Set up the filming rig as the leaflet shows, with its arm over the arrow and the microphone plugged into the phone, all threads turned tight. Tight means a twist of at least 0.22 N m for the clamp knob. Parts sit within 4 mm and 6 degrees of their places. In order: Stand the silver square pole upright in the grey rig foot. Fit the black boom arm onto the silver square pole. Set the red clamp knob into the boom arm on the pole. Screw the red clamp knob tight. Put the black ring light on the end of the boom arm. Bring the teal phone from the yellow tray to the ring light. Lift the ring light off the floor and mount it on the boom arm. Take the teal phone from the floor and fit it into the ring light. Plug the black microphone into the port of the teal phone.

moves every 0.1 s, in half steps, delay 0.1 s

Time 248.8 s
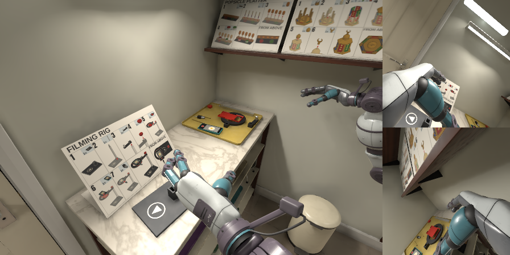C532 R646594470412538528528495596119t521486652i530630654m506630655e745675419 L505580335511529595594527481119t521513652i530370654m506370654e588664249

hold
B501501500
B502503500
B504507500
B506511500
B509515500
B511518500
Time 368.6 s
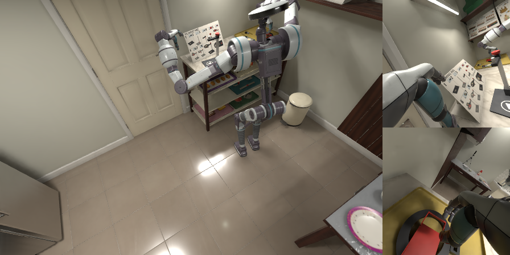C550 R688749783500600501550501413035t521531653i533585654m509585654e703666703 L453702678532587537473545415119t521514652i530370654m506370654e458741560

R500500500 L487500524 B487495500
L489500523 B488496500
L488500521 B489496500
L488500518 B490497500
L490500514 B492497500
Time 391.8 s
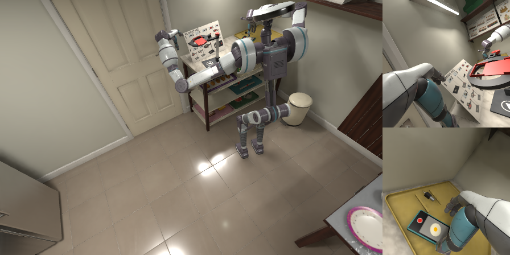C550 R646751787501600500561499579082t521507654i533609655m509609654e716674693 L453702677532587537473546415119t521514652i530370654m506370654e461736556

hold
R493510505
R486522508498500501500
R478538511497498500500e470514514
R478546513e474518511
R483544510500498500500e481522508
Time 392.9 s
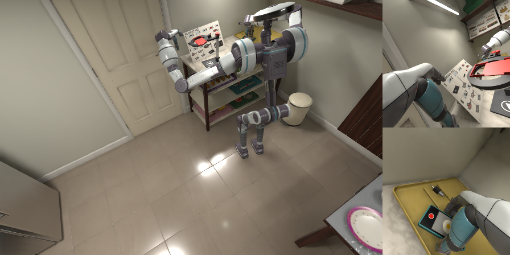C550 R642764790501600499560500580082t521507654i533609655m509609654e710680696 L453702677532587537473546415119t521514652i530370654m506370654e461736556

hold
Ri500498500m500498500
Rt500504500i500495500m500495500
Rt500507500i500491500m500492500
Rt500510500i500489500m500489500
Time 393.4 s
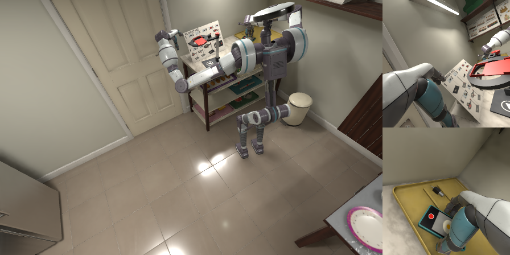C550 R642764790502600500560499580076t521510654i533607654m509606654e710680696 L453702677532587537473546415119t521514652i530370654m506370654e461736556

Rt500510500i500489500m500495500
Rt500506500i500496500
Rt501519498i499493500m500492498
Rt502531495i499487499m500486497
R499504498i499485499m500485497
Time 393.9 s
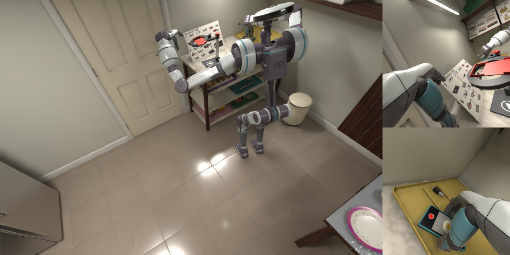C550 R642764790502600500560499580068t522515653i533604655m509603654e710680696 L452702677532587537473546415119t521514652i530370654m506370654e461736556

R499498498t502532494i499481498m499480496
R499488498
R499472498
R500460500t502533494m500481496
R500458500
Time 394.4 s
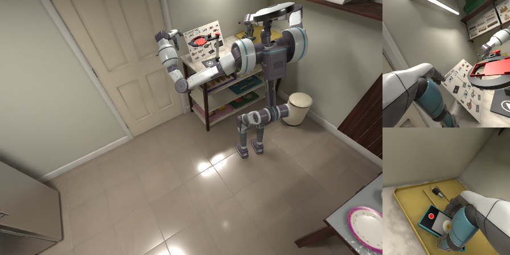C550 R642759790501600499560500580067t522515653i533602655m509602654e711678696 L452702678532587537473546415119t521514652i530370654m506370654e461736556

R500466500
R501478502t501532494i499484498m499483496
R501490502
hold
hold
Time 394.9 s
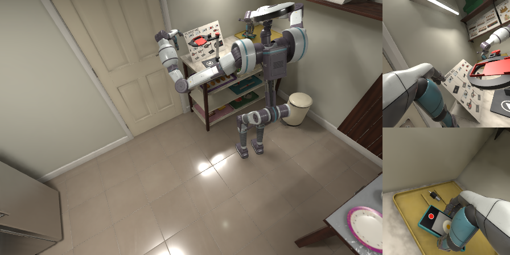C550 R642754790501600499560500580067t521515653i533602654m509602654e711676696 L453702678532587537473546415119t521514652i530370654m506370654e461736556

Rt501531495i499485499
Rt501530495m500484497
hold
hold
R497486495503492500500e508488497
R490470490508484501500e522476489
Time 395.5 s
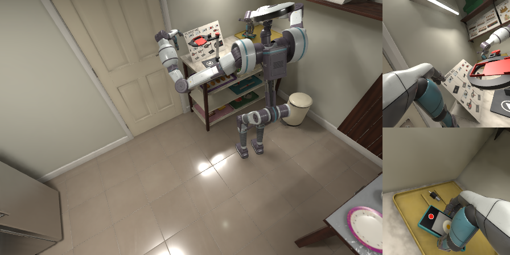C550 R642754790501600499559500580067t521515653i533602655m509602654e712676695 L452702678532587537473546415119t521514652i530370654m506370654e461736556

R484448482517474503500
R477436475524464503500
R471428466528458502500
R463420462530454501500e564474466
R457416457530452501500e558468464
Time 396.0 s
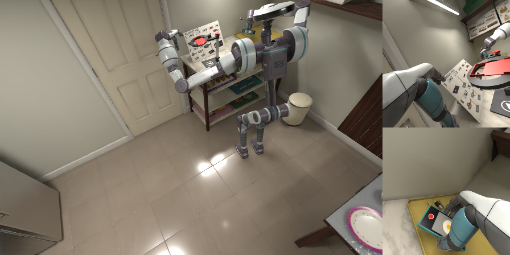C550 R636739784498598518533484593067t521514653i533602655m509602654e726669688 L453702678532587537473546415119t521514652i530370654m506370654e461736556

R450416450527454500500
R445416446523458498500
R437412446520460498500e525474480
R435424443513464498500e516468484
R431424444509466499500e500462490
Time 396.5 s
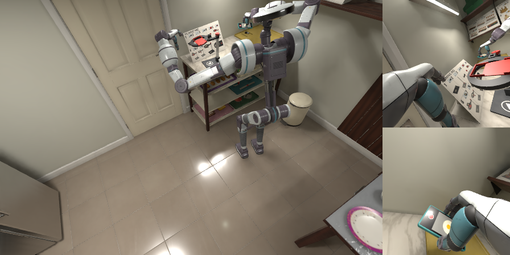C550 R621717772489592537495462592067t521514653i533602655m509602654e734661682 L453702678532587537473546415119t521514652i530370654m506370654e461736556

R429430442505468497500e495466493
R427428442502470496500t502529496i499486499e488462496
R424432438499470496500e482458498
R424434438500472497500e477456499
R422438435500472497500e474460501
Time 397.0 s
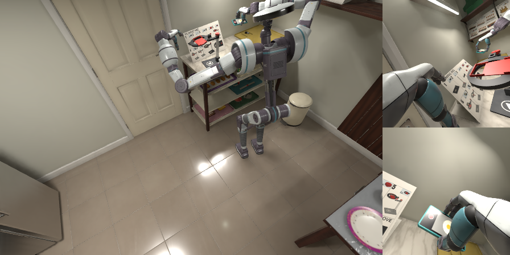C550 R602699756482591537468459586067t521514653i533601655m509602654e730651681 L452702678532587537473546415119t521514652i530370654m506370654e461736556

R422442435499472498500t502531495i499486498e471464504
R422444435499474498500e469466505
R421448434500474500500e463464504
R418450433500474500500e459464505
R418452433500474500500e457466506
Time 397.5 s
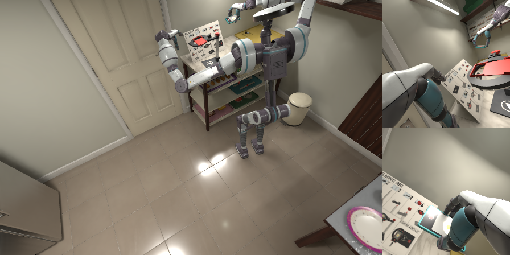C550 R581685738476592532448460575067t521514653i533601654m509601654e721641682 L453702678532587537473546415119t521514652i530370654m506370654e461736556

R417454431500472500500e453468506
R417460431500472500500e451472508
R417462431501474502500e450476509
R416466430501474502500e447476508
R415470428503472500500e443480509
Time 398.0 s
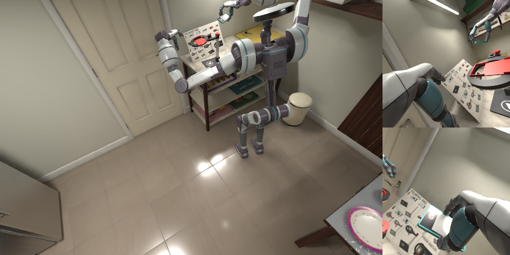C550 R559674719469591526431460560067t521514653i533601654m509601654e707633684 L453702678532587537473546415119t521514652i530370654m506370654e461736556

R413474429503470500500e436484511
R413478429503470500500e436486511
R413482429501470502500e434488510
R412490428500468500500e428492509
R412496428499466496500e421496510
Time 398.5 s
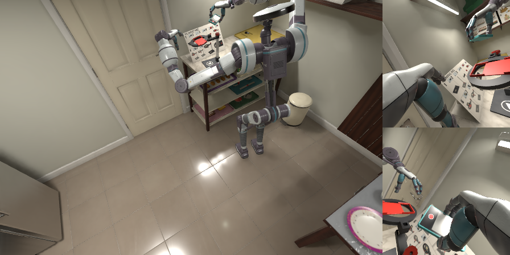C550 R535668700464591519417459539067t521514653i533601654m509601654e689629686 L453702678532587537473546415119t521514652i530370654m506370654e461736556

R410504429499464491500e413504513
R410510432495462486500e402520518
R413522437493458483500e391542523
R417534441491456480500e384564526
R424544448489452478500e378582525
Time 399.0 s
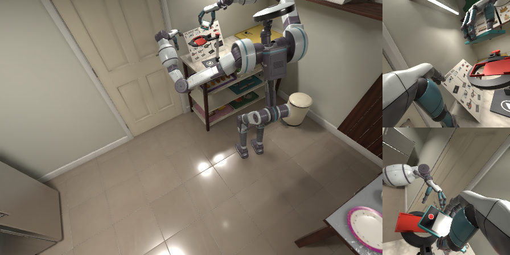C550 R512672680472596505404472508067t521514653i533601654m509601654e662636691 L452702677532587537473545415119t521514652i530370654m506370654e460736556

R434552456488450476500e375588518
R450554464488454479500
R462550471490462483500
R474540481494472487500e437542494
R485528489495484493500e463514492
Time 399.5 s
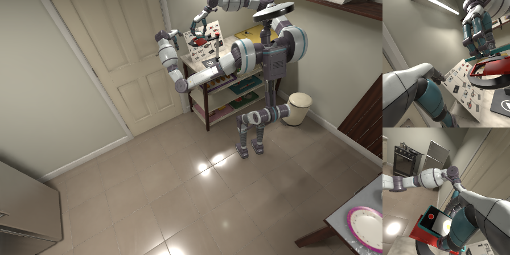C550 R499686670493599488405490471067t521514653i533601654m509601654e636655692 L452702678532587537473545415119t521514652i530370654m506370654e461736556

R495512496498494497500
R502504499
hold
hold
hold
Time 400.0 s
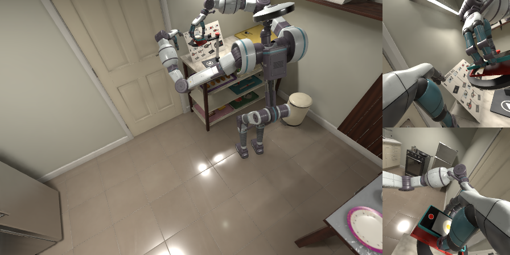C550 R498688669496599486406492466067t521514653i533601654m509601654e634655691 L453702678532587537473546415119t521514652i530370654m506370654e461736556

hold
Rt503530496
R500500500502500499500
R501504502504500495500
R503508500504500492500
R504510499504500492500
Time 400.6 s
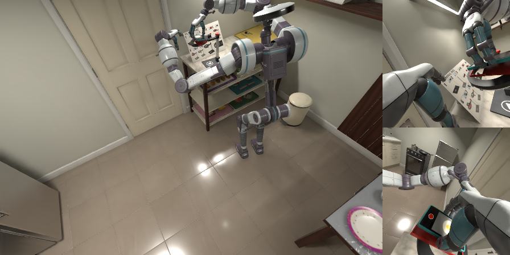C550 R498689669499599488406495466067t522514654i533601654m509601654e633654691 L453702678532587537473546415119t521514652i530370654m506370654e461736556

R504512499503500493500t502531495
R503512500
R500510503502500499500
R499506506503500500500
R500504503507500503500
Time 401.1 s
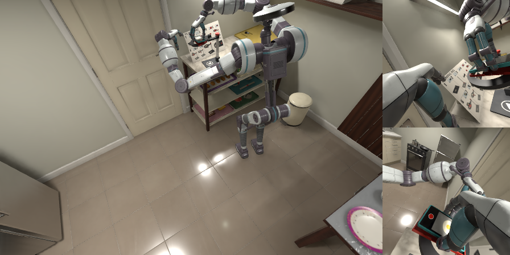C550 R499692670502600490406499466067t522514653i533601654m509601655e632654690 L452702678532587537473546415119t521514652i530370654m506370654e461736556

R503504498511498505500
R507504495510498503500
R507500500506500501500
R504500502503500498500e497484495
R500502500503500490500
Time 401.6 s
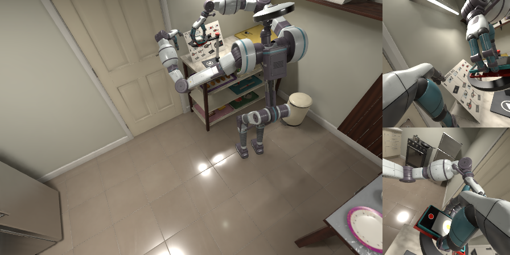C550 R500693670501600497406500466067t522514653i533601654m509601654e634652690 L453702678532587537473546415119t521514652i530370654m506370654e461736556

R496506498505500487500
R495508496506498484500
R495506496505498487500
R498506497504500492500
R499506498t500516499i500493500m500492499
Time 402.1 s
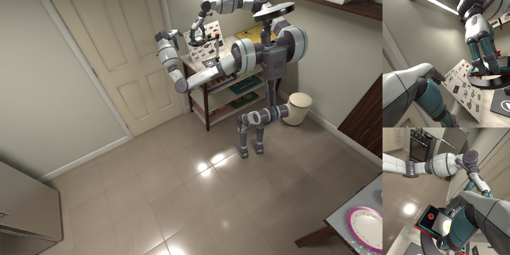C550 R499694669512599501407512465067t522514653i533601654m509601654e627648686 L452702677532587537473546415119t521514652i530370654m506370654e461736556

Rt501500500i500500501m500499500
Rt500499500i500501500m500501500
hold
Rt499500500i500501499m500501500
Rt500499500
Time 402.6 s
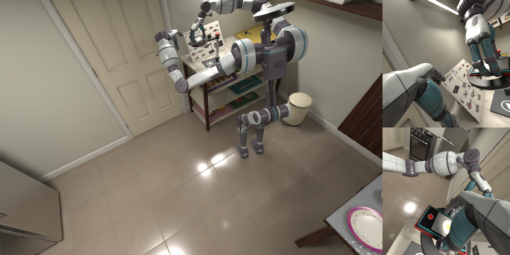C550 R499695669513599502407512466072t522512653i534603654m509603655e627648686 L452702678532587537473546415119t521514652i530370654m506370654e461736556

Rt500496500i500505500m500505500
R500500500499500498500t500493500i500508501m500508500
R500500500i500506501m500506500
R500500500500500500500t499497500i500502500
hold
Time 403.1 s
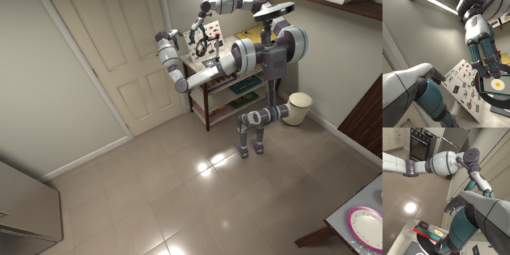C550 R499695669513599501407513466085t522505653i534610655m509610655e627648686 L452702678532587537473546415119t521514652i530370654m506370654e461736556

hold
hold
hold
hold
hold
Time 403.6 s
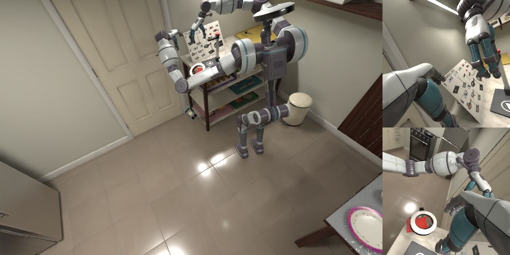C550 R499695669513599501407513466085t521505653i534610655m509610655e627648686 L452702678532587537473546415119t521514652i530370654m506370654e461736556

hold
hold
hold
R500500500500502510500
R500502500501504519500
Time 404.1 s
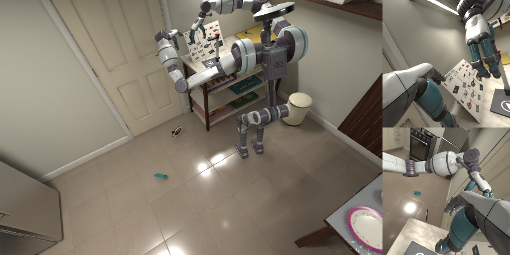C550 R499695669510599501407510466085t521505653i534610655m509610655e628649687 L452702677532587537473546415119t521514652i530370654m506370654e461736556

R502504503501504522500e543508519
R501502502501504522500
R501502502500502514500
hold
hold
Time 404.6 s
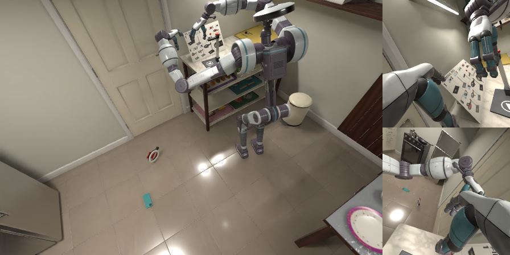C550 R499696670496600502405497468085t521505653i534610655m509610655e636650691 L453702678532587537473546415119t521514652i530370654m506370654e461736556

Rt500501500i500499500m500498500
Rt500505500i500495500m500495500
Rt500508500i500492500m500491500
Rt500510500i500490500m500490500
Rt500510500i500495500m500495500
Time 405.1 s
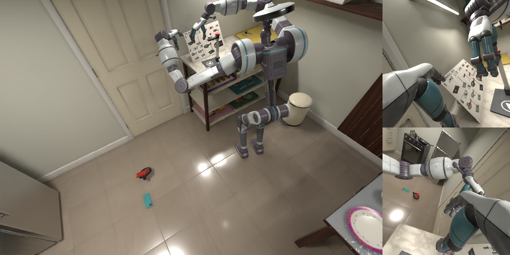C550 R499696670496600502405497468070t521512654i534602655m509602655e636650691 L453702678532587537473546415119t521514652i530370654m506370654e461736556

Rt500503500i500495500m500495500
Rt500502500i500496500m500496500
Rt500503500
Rt500501500i500499500
Rt500508499i500496500m500496499
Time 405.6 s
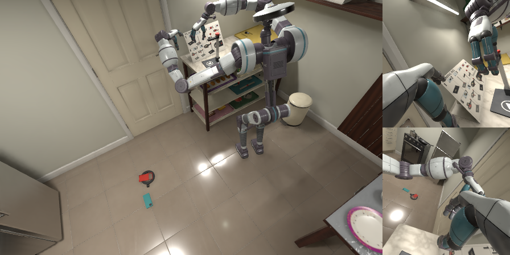C550 R499696670496600502405497468058t521518654i534596655m509596655e636650691 L453702678532587537473546415119t521514652i530370654m506370654e461736556

R500498500t500501500i500499500m500500499
R500494500m500501500
R500490500t500498500i500502500
R498482501497502500500i500501500
R497478502492502499500
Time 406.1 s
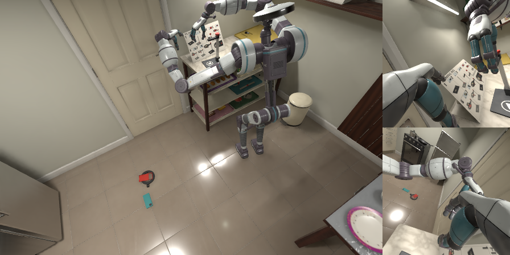C550 R499694670496600501405497469056t521520653i534596655m509596655e636650690 L453702678532587537473546415119t521514652i530370654m506370654e461736556

R495476503488504496500
R495480503485504493500
R495486503488504494500
R497494502493502497500
hold
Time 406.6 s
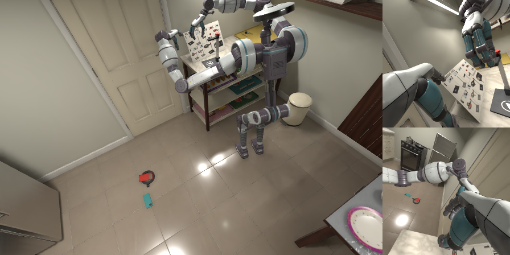C550 R498689670500600491404498472056t521520653i534596655m509596655e633651690 L452702678532587537473546415119t521514652i530370654m506370654e461736556

R500498500
hold
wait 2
B500501500
B498503500
B496506500
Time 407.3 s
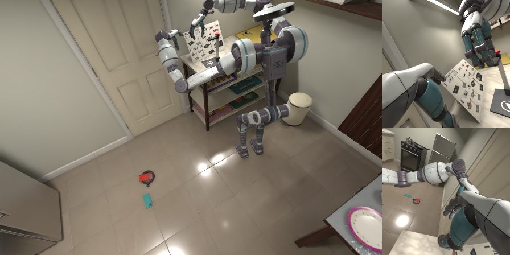C550 R498689670500600491404497472056t521520653i534596655m509596655e633651689 L452702678532587537473546415119t521514652i530370654m506370654e460736556

B494510500
B493514500
B491517500
B489520500
B487523500
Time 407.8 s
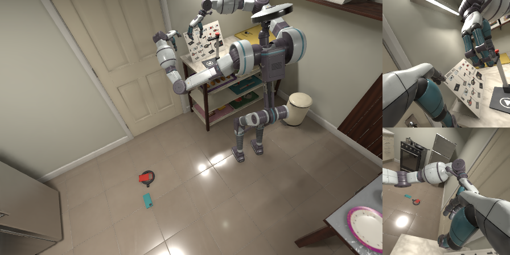C550 R492689665500600491404497472056t521520653i534596655m509596655e626651684 L447702672532587537473546415119t521514652i530370654m506370654e454736550

B486526500
B485529500
B483531500
B482533500
B481535500
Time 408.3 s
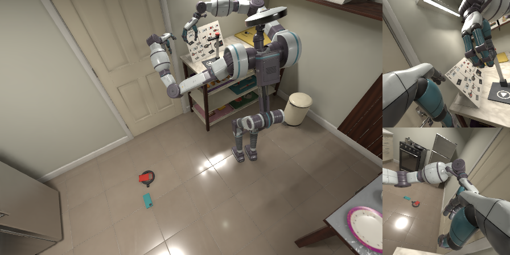C550 R479689654500600491404497472056t521520653i534596655m509596655e613651672 L434702661532587537473546415119t521514652i530370654m506370654e440736539

B480537500
B479538500
B479539500
B479540500
B478540499
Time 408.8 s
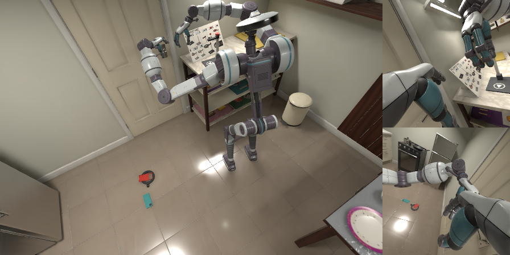C550 R462689639500600491404497472056t521520653i534596655m509596655e595651657 L417702646532587537473546415119t521514652i530370654m506370654e423736524

B478540499
B478540500
B478539500
B479538500
B480537500
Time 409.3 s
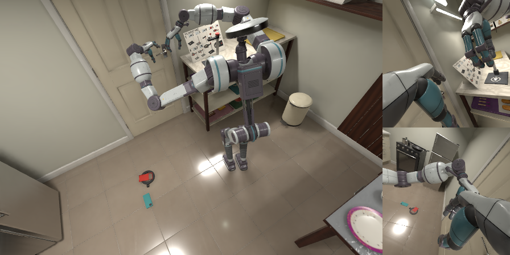C550 R444689623500600491404498472056t521520653i534596655m509596655e578651641 L399702631532587537473546415119t521514652i530370654m506370654e405736508

B481536500
B481534500
B482532500
B483530500
B485528500
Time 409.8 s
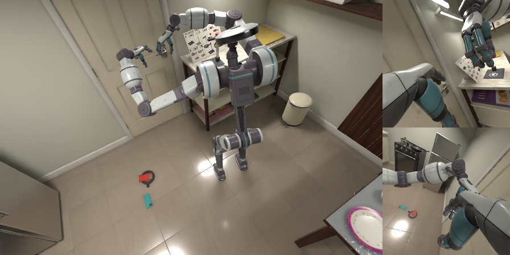C550 R428689609500600491404498472056t521520653i534596655m509596655e562651628 L383702617532587537473546415119t521514652i530370654m506370654e390736495

B487525500
B489522500
B490519500
B491515500
B493512500
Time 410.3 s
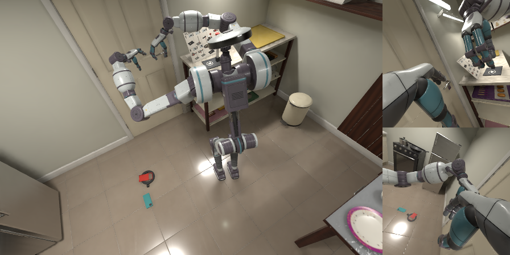C550 R418689601500600491404498472056t521520653i534596655m509596655e553651620 L373702608532587537473546415119t521514652i530370654m506370654e380736487

B495509500
B497505500
hold
B502501504
B504503511
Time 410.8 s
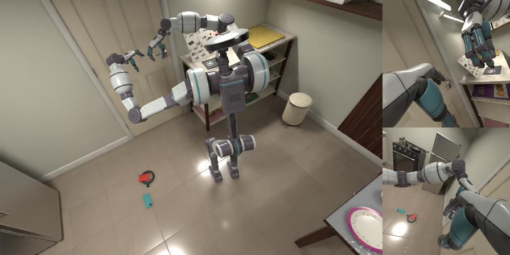C550 R415689598500600491404498472056t521520653i534596655m509596655e550651618 L370702606532587537473546415119t521514652i530370654m506370654e378736484

B505505519
B506507526
R495502496 B508509533
B510511540
B512513546
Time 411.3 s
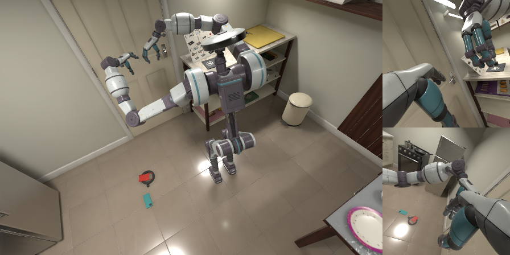C550 R401689588501600491407497463056t521520653i534596655m509596655e531651621 L356702592528587540481546413119t521514652i530370654m506370654e374736470

B513515552
B515516558
B516517563
B517519568
B517520572
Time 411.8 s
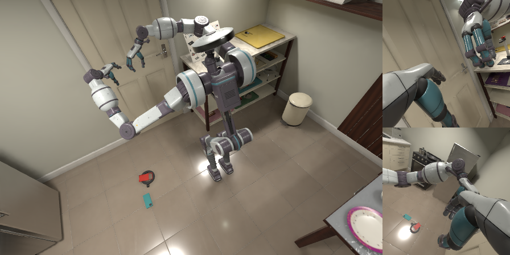C550 R372689562503600491417498445056t521520653i534596655m509596655e491651620 L326702556519587545499546411119t521514652i530370654m506370654e370736439

B518521576
B519522580
B520523583
B521524584
B521524585
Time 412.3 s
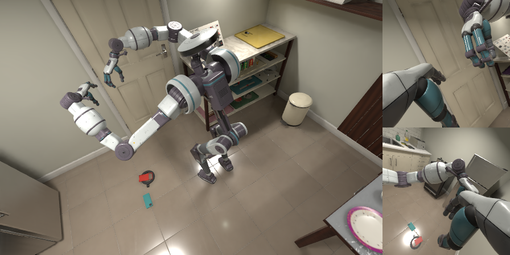C550 R342689516505600493436498423056t521520653i534596655m509596655e438651605 L300702497506587548525546415119t521514652i530370654m506370654e375736397

B521524586
B521524587
B521525587
B521524586
B521524584
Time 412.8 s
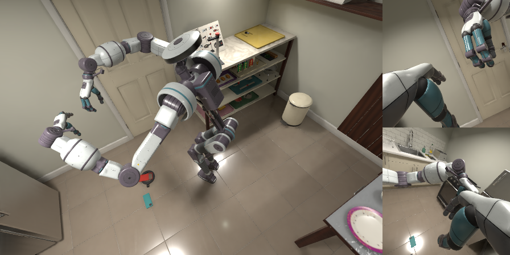C550 R325689458507600495463498407056t521520653i534596655m509596655e388651573 L291702427490587548550546427119t521514652i530370654m506370654e394736355

B520523581
B519522578
B518521575
B518520572
B517518567
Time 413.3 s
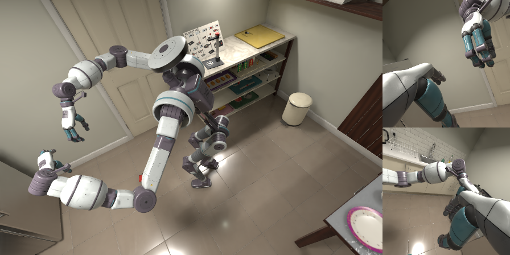C550 R327689402508600497492498400056t521520653i534596655m509596655e355651532 L303702363477587543569546444119t521514652i530370654m506370654e422736324

B515517562
B514515556
B513514551
B511512545
B510510538
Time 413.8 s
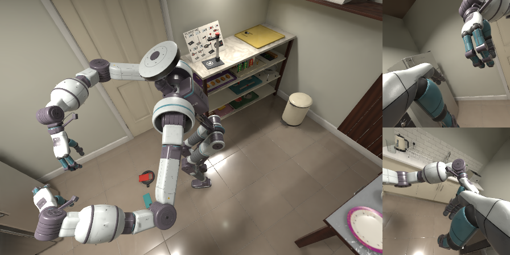C550 R338689363509600499513498401056t521520653i534596655m509596655e339651498 L323702320468587537579546460119t521514652i530370654m506370654e446736308

B508508531
B506507524
B504505517
B503503510
hold
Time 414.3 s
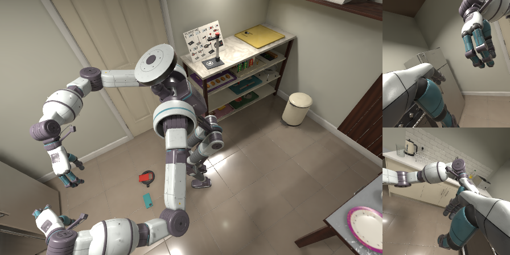C550 R346689347509600500522498403056t521520653i534596655m509596655e334651483 L335702302465587534583546468119t521514652i530370654m506370654e457736303

hold
hold
hold
hold
hold
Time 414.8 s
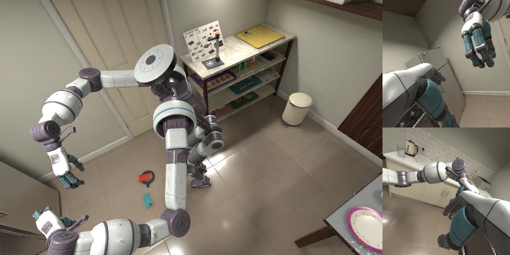C550 R346689347509600499522497403056t521520653i534596655m509596655e334651483 L336702302465587534583546468119t521514652i530370654m506370654e457736303

hold
hold
hold
R500504500e497514495 L500504500
R500512500e489544495 L500512500
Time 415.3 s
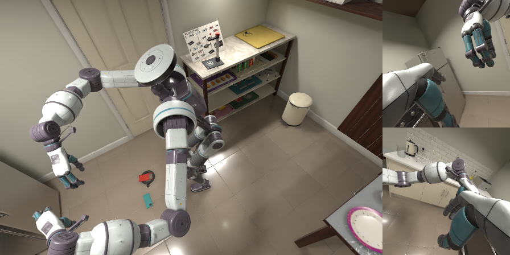C550 R346689347509600499522497403056t521520653i534596655m509596655e334652483 L336702302465587534583546468119t521514652i530370654m506370654e457736303

R499522498e485566493 L499522498e498520501
R497528500e486572490 L497528500e497528500
R497534500e486576490 L498534501e497534500
R500540500e486582490 L500542500e497542500
R502544499500500500500e487584489 L502546499500500500500e498546501
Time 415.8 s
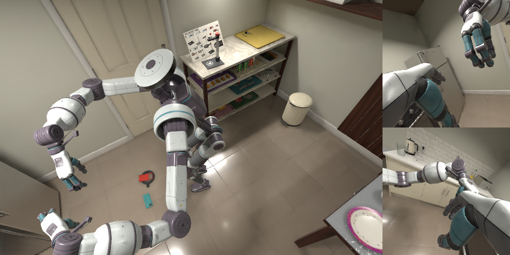C550 R346697347509600499522497403056t521520653i534596655m509596655e330672481 L335711302465587534583546468119t521514652i530370654m506370654e457745303

R500554500e487588489 L500554500e500550503
R500552500e491580491 L500550500e500546503
R498544501e493568493 L500544500e498542501
R500538500e494560492 L500540500e499540498
R501544502e494564492 L500544500e499542498
